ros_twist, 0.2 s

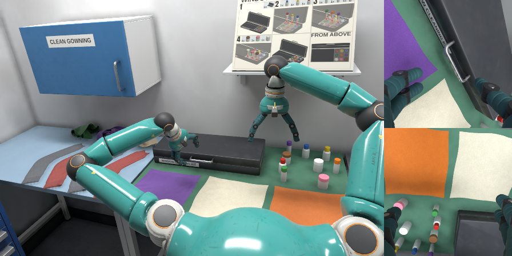R 435 -60 259, 0 0 -100, 0 100 0, 126, tips 0 -75 146, 12 74 147, -12 74 147. L 524 261 133, 53 -19 -83, 62 -58 53, 71, tips 0 45 146, 12 -43 147, -12 -43 147. Base. Camera -435 1 698, 88 22 -42, 21 -98 -8

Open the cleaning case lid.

right_twist: {linear: {x: 0.000, y: 0.000, z: 0.000}, angular: {x: 0.00, y: 0.00, z: 0.00}}
right_gripper: {position: 0.126}
right_thumb: {thumb_x: 0.000, thumb_y: 0.000, thumb_z: 0.000}
right_index: {index_x: 0.000, index_y: 0.000, index_z: 0.000}
right_middle: {middle_x: 0.000, middle_y: 0.000, middle_z: 0.000}
left_twist: {linear: {x: 0.010, y: -0.034, z: -0.027}, angular: {x: -0.20, y: -0.19, z: 0.35}}
left_gripper: {position: 0.063}
left_thumb: {thumb_x: 0.000, thumb_y: -0.013, thumb_z: 0.000}
left_index: {index_x: 0.000, index_y: 0.014, index_z: 0.000}
left_middle: {middle_x: 0.000, middle_y: 0.014, middle_z: 0.000}
cmd_vel: {linear: {x: 0.000, y: 0.000}, angular: {z: 0.00}}
